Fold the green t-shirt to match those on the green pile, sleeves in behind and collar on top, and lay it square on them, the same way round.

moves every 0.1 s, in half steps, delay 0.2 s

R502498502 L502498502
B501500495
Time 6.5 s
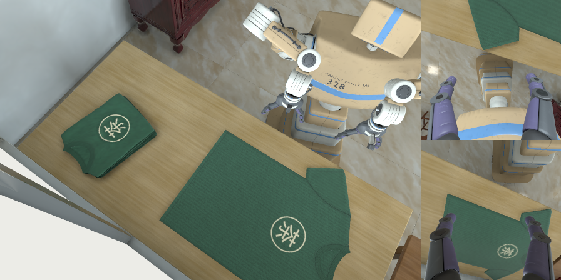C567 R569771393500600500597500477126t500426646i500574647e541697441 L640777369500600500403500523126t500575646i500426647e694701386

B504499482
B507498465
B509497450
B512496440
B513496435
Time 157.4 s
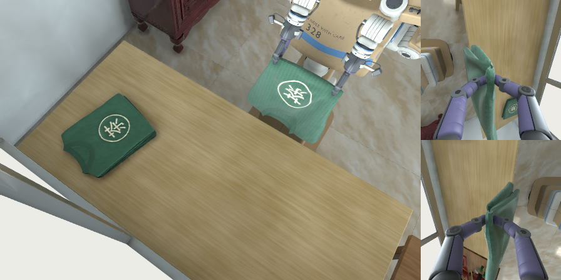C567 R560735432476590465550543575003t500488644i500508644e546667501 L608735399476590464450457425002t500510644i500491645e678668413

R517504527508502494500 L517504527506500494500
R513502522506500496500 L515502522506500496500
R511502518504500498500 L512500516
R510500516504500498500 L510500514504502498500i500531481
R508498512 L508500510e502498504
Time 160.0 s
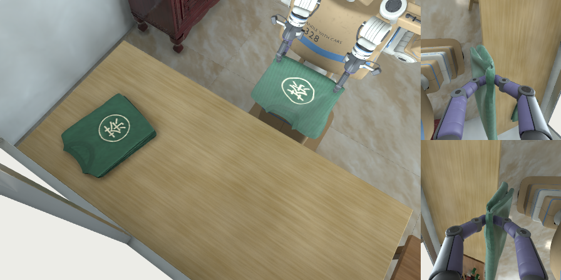C567 R565745440481594472553534578003t500488644i500508645e542676498 L613745407480594472448466422002t500510644i500491645e677677408

R502534502e500540498 L502534504e498540500
R502536502e498542496 L502536502e498542498
R502538502e498544496 L502538502e498542498
R500528502e502538502 L502528502e500538502
R500512504e504522504 L502512504e500524504
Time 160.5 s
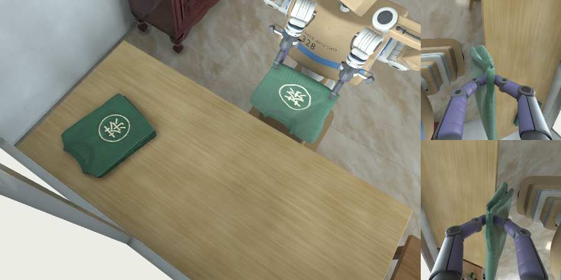C567 R565757440481594472553534578003t500488644i500508645e540688496 L614757407481594472448466422002t500510644i500491645e676689406

R502500504
hold
hold
hold
hold
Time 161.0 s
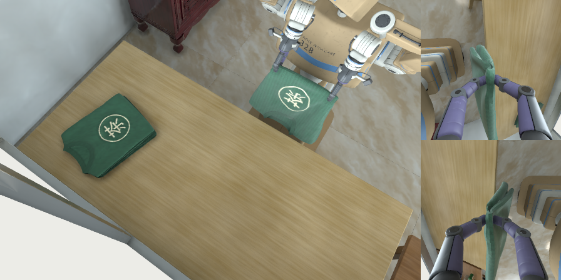C567 R565759440481594472553534578003t500488644i500508645e541693497 L614760407480594472448466422002t500510644i500491645e676694407

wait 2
R498498498 L498498498
R494498494e502498504 L494498494e500496506
R492498490e506496506 L492498488e502494508
R490498488e506496504 L490496486e500496508
R487498482e506496502 L489498482e498496508
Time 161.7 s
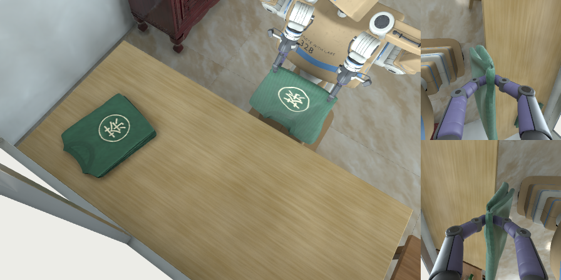C567 R564760439481594472553534578003t500488644i500508645e541693497 L613760406481594472448466422002t500510644i500491645e676694407

R485498478e510494502 L485498478e498494510
R483500475498500502500e512494502 L483500475498500502500e496492512
R481502475e510496498 L481500473e492494510
R479500471e506502492 L479500469e486500504
R479502467498500500500e502506484 L479502467498500502500
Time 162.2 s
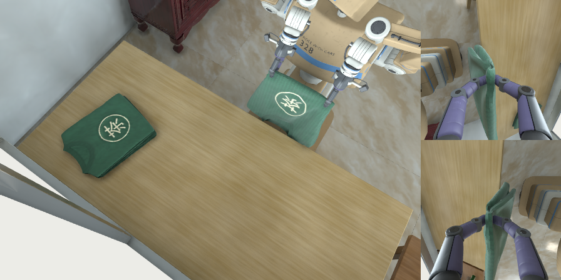C567 R560760433480594472553534578003t500488644i500508645e544691498 L609760400481594472448466422002t500510644i500491645e676692410

R479504469 L479504469
R479504469496500502500 L479504469498500502500
R479510471 L481508471498500502500
R481516471496500502500 L481514471496500502500
R483520473496500504500 L481522473496500504500
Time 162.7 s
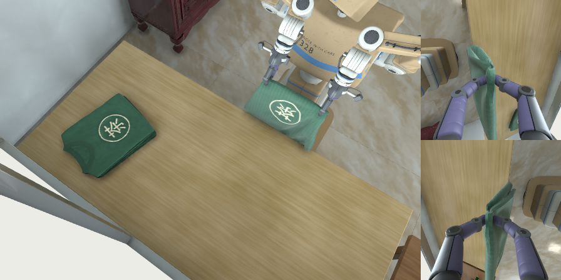C567 R554761424480594471553535577003t500488644i500508645e545692495 L603762391480594471448465422002t500510644i500491645e672693409

R483526475496500504500 L483526475496500504500
R483528475494500502500 L485528476494500504500
R483532475494500502500 L483530475494500504500
R483532475494500504500 L483532475494500504500
R483530475 L483530475
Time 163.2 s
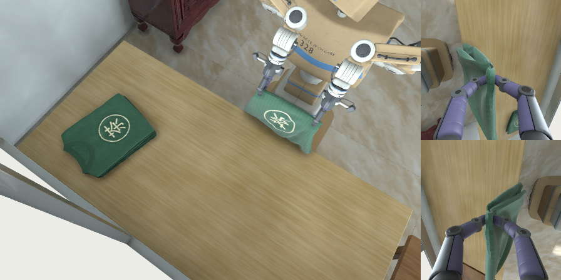C567 R549768416478592468552539576003t500488644i500508644e543696489 L598768383478592468449461424002t500510644i500491645e667697405

R483528477496500504500 L483528475496500504500
R485528478494500504500 L485528476494500504500
R485528478494500504500 L485530478494500504500
R483528477494500504500 L485528478494500504500
R483530477494500504500 L485530478494500504500
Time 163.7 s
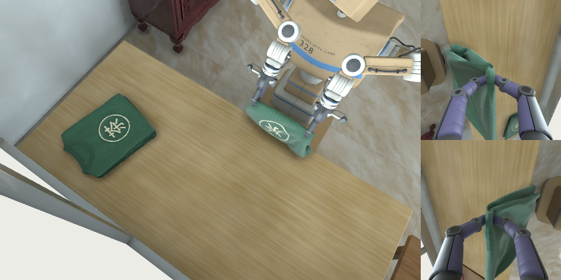C567 R544777409475590464551544574003t500488644i500508644e540701483 L593777376475590464450456425002t500510644i500491645e663702401

R485530478494500504500 L485530478496500504500
R485530478494500504500 L485528478496500504500
R485530478494500504500 L485530478494500504500
R485530480494500504500 L485530480494500506500
R485530480494500504500 L487530480494500506500
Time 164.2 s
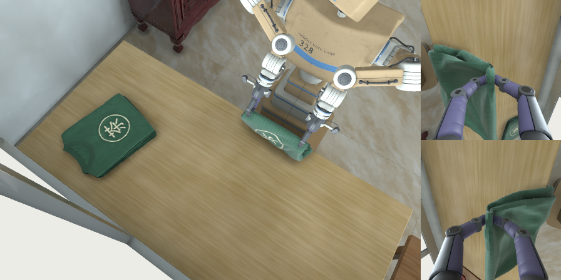C567 R539786402472587460549549572003t500488644i500508644e539707478 L588786369473587460451452427002t500510644i500491645e659708397

R487530480494498504500 L485530478494500504500
R485530480494498504500 L485530478494500504500
R483530477494500504500 L485528478494500504500
R485530478494500504500 L485528478494500504500
R485528478494500504500 L485528478494500504500
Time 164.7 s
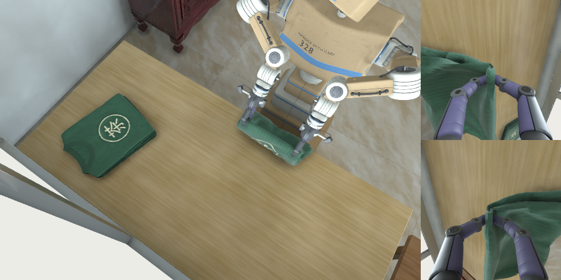C567 R535795396470584456547554570003t500488644i500508644e537714473 L583795363470584455453446430002t500510644i500491645e655714394

R485528478494500504500 L485528478494500506500
R485528476492500504500 L485528476494500506500
R483528475492500504500e489546482 L483530475494500504500
R483528477494500504500e488548484 L483530477492500504500e486546486
R483530477494500504500e490548484 L483528477492500506500
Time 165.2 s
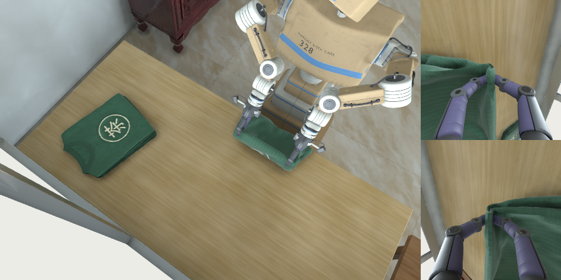C567 R530803389467581451545559567003t500488644i500508644e537721469 L579803356467581451455441433002t500510644i500491645e651722392

R483528475492500506500e492548484 L485528476494500506500
R483526475492500506500 L485526476494500504500
R483526475492500504500 L483524473492500504500
R483524475494500504500 L483524475492500506500e488542494
R483522475494500504500 L485522476494500506500e490548490
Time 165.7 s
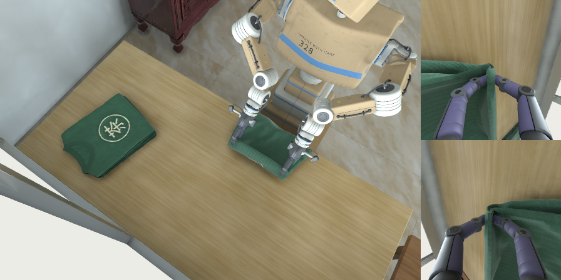C567 R525812382464577447543564564003t500488644i500508644e534733465 L574812348464577447457436436002t500510644i500491645e647731389

R485518478494500506500 L487520476494500506500
R487514482494500504500 L487514480494502504500
R488512484494498504500e500532494 L488512484494502504500
R490510486494500504500e500534496 L488508486496500504500
R490508488e502532494 L490508488496500504500
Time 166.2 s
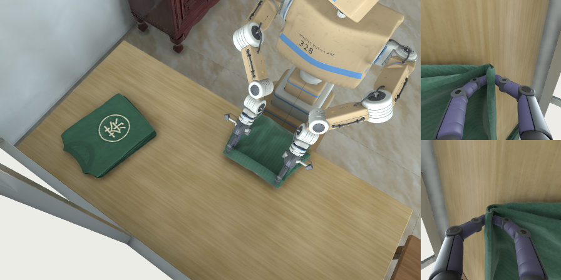C567 R520818375461573444541569560003t500488645i500507644e536740462 L569818341461572443460431440002t500510644i500491645e645740388

R494506492496500502500e502524496 L494506492e496524500
R496502496e500518496 L496502494496500502500
R498502500
hold
hold
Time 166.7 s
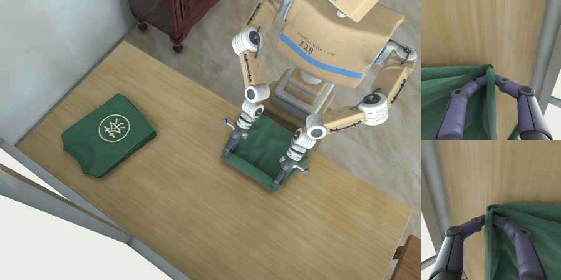C567 R518821371460570441539571558003t500488645i500507644e536746461 L567821338460570441461428442002t500510644i500491645e643745388

hold
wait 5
R500500502 L502502502
R500506502 L502506502
R502510502 L502510502
R502510502 L502510502
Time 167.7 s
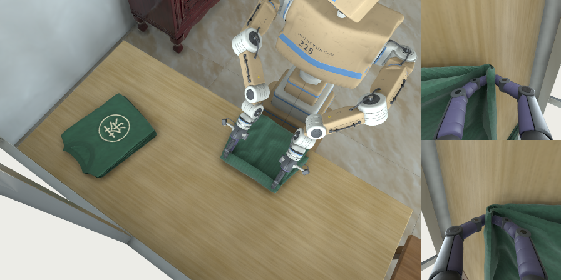C567 R518821371460570441539572558003t500488645i500507644e536746461 L566821337459569440461428443002t500510644i500491645e643745388

R502508504 L502510504
R502506504 L502506504
R500502504 L502502502
hold
hold
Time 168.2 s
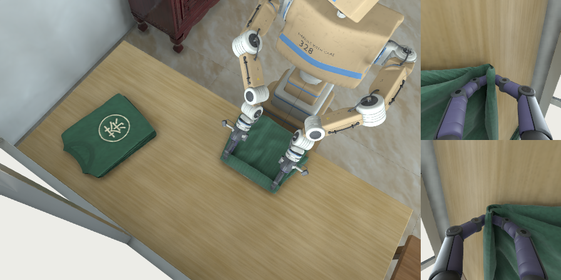C567 R518824371460570441539572558003t500488645i500507644e536749461 L566824338460569440461428443002t500510644i500491645e643748388

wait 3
R504498506 L504496504
R506498508 L506496508
R508496512 L508496512
R508496514 L510498514
R510498516 L510498514
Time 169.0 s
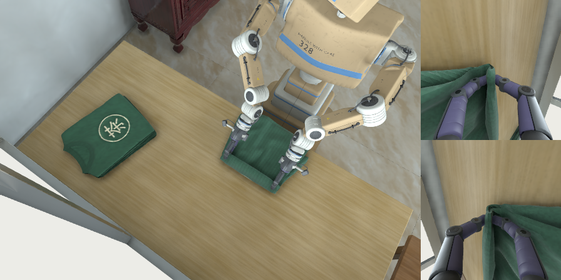C567 R518824371460570441539572558003t500488645i500507644e535749461 L567824338459569440461428443002t500510644i500491645e643747388

R510496514 L510498514
R510496514 L510496516
R510498516 L510496516
R510498516 L512498514
R510496514 L512498514
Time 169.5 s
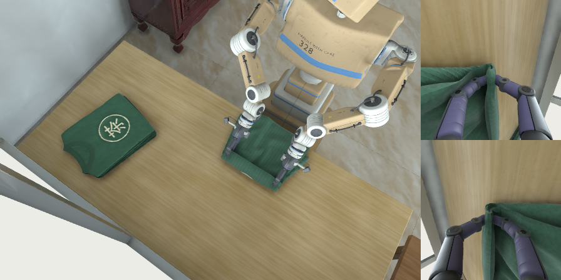C567 R520824375459570441539572558003t500488645i500507644e534747462 L569824342459569440461428443002t500510644i500491645e645746387

R510496514 L510498514
R510498516 L510496514
R508498512 L508496512
R506498508 L506496508
R504498506 L504498506
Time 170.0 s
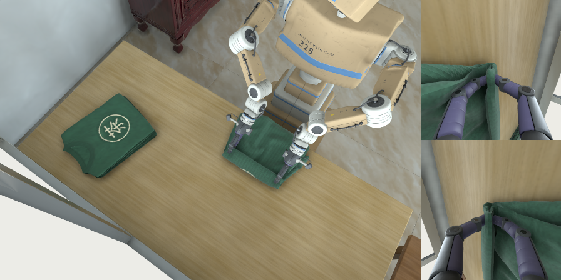C567 R523824378459570441539572558003t500488645i500507644e532746463 L571824345459569440461428443002t500510644i500491645e647745386

hold
hold
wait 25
R500500504 L502500502
R500504504 L502504502
R502506502 L502506502
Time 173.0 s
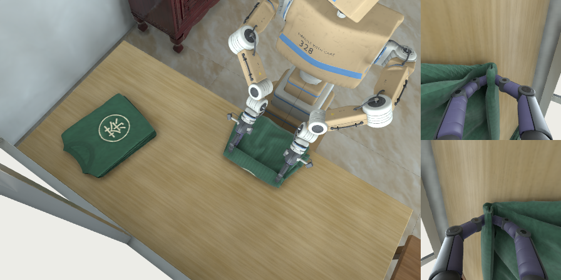C567 R523824379460570441539572558003t500488645i500507644e532745463 L572824346459569440461428443002t500510644i500491645e647745386

R502508502 L502508502
R502508502 L502508502
R502508504 L502508504t500479489
R502506506 L502508506
R504504508 L504506508
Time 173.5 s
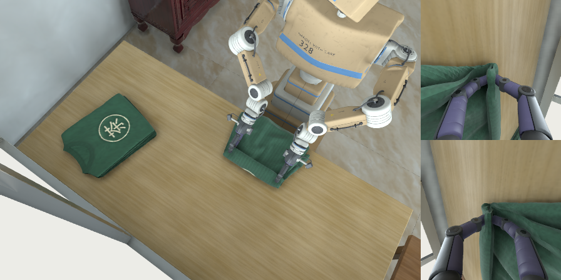C567 R524826379459570441539572558003t500487645i500507644e532747463 L572826346459569440462428443002t500511644i500492645e647746386

R508504512 L508506512
R510504516 L510506516
R512502516 L512504516
R512504516 L511504518
R512504516 L511504518
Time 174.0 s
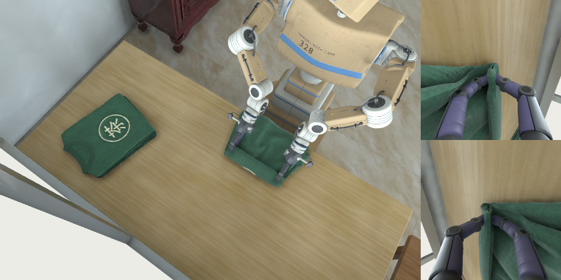C567 R525826381459569441539572558003t500487645i500506644e531747463 L573826348459569440462427443002t500511645i500493645e647746386

R511504518 L511504518
R509504518 L512504516
R510502516 L512504516
R512502516 L512506516e496498502
R512504516 L512504516
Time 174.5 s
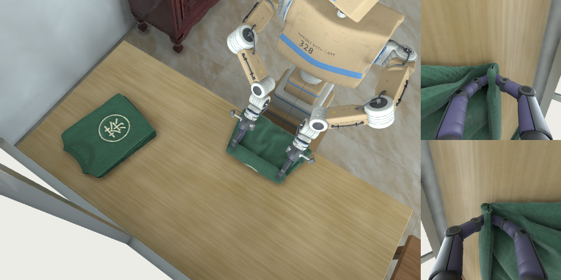C567 R527826385459570441539572558003t500487645i500506644e530746464 L576826351459569440462428443002t500511645i500493645e648745385

R510504514 L512504516
R506504512 L510506512
hold
hold
hold
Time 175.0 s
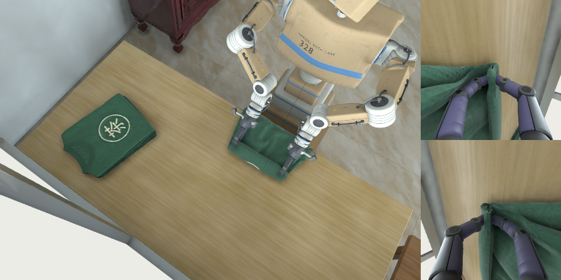C567 R529826387459570441539572558003t500487645i500506644e530745464 L577826354459569440462427443002t500511645i500493645e649744385

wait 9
R502498504t500521490i500475485 L502500504t500479489i500527483
R500492502t500512495i500487493 L500494502t500489495i500515492
R500488500t500500499i500504501 L500490500t500502500i500497500
R498484498t500493501i500513502 L500486500500500500500t500507501i500490501
R498484498t500491501i500515502 L500486500t500510501i500486501
R500488500t500492502i500514502 L500486498t500509501i500487501
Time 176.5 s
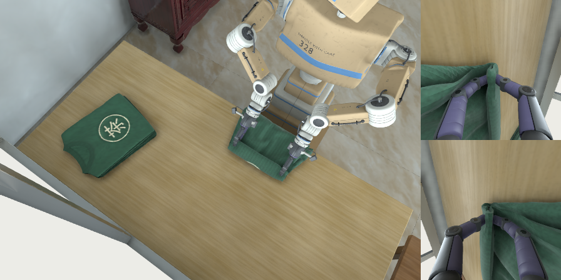C567 R529825387460570441539572558007t500486645i500509645e530745465 L577825354460569440461428443006t500513645i500490645e649743385

R500490500t500495501i500514501 L500490498t500507500i500486501
R500492498t500495500i500514500 L498492498t500505500i500486501
R498494498i500512500 L498494498i500488500
R500494500t500496500i500511500 L500494500t500504500i500488500
R500494500t500497500i500509500 L500494500
